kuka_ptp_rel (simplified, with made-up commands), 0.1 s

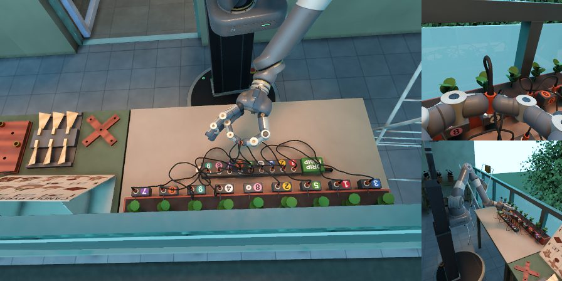R joints -55 50 -49 139 54 -60 132, 626 -91 235, 84 -49 -22, -50 -87 0, 3, tips 0 -16 157, 30 94 176, 0 11 160, -30 94 176. Torso joints 740. Base. Camera 959 -177 1009, -42 0 -91, 14 99 -7

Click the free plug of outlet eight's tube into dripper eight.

PTP_REL {A1 1.40, A2 2.31, A3 0.82, A4 -3.24, A5 0.28, A6 0.24, A7 -0.36}
GRIP(0.0)
